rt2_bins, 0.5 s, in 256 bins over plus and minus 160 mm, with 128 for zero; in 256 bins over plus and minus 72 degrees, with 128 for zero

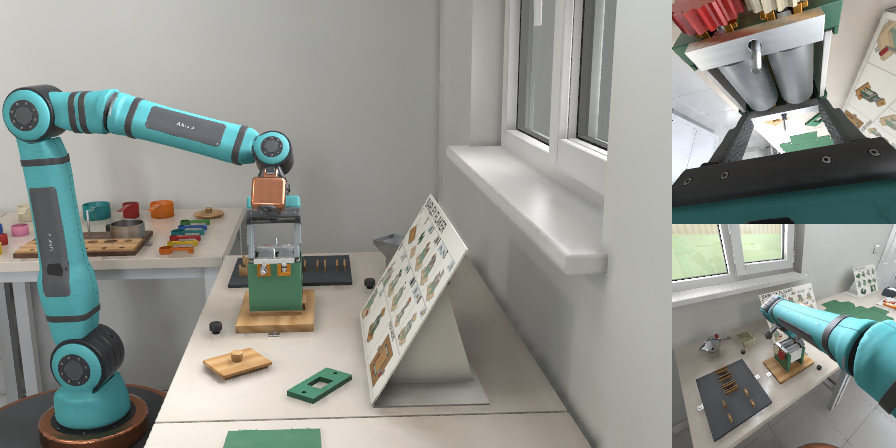R 572 -68 138, 14 -50 -86, 96 27 0, 83. Camera 1094 -1551 586, -25 94 -24, 97 25 -2

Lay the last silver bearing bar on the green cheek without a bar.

0 128 128 128 128 128 128 39
